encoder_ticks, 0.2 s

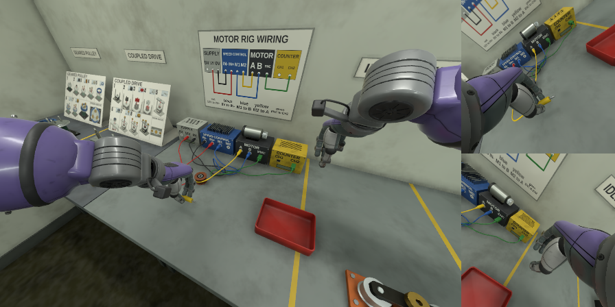R joints 152 75 -110 130 -112 90 -97, 456 -308 193, 0 0 -100, 87 -50 0, 26, tips 15 26 124, 23 67 125, 6 67 125, -10 40 66. L joints 136 43 -117 121 60 -46 59, 488 60 83, 0 0 -100, -83 56 0, 7, tips 15 -34 124, 24 -56 125, 6 -54 125, -10 -42 57. Torso joints 398. Base. Camera 183 -16 443, 79 -15 -59, -18 -98 0
3781,2896,795,3529,770,3071,946,26,15,26,124,23,67,125,6,67,125,-10,40,66,3599,2536,716,3429,2736,1522,2719,7,15,-34,124,24,-56,125,6,-54,125,-10,-42,57,398,0,0,2048

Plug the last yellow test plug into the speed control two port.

3780,2896,794,3529,769,3070,946,26,15,26,124,23,67,125,6,68,125,-10,40,66,3590,2459,762,3373,2726,1407,2883,0,16,-45,120,22,-52,123,5,-49,123,-10,-42,57,398,0,0,2048
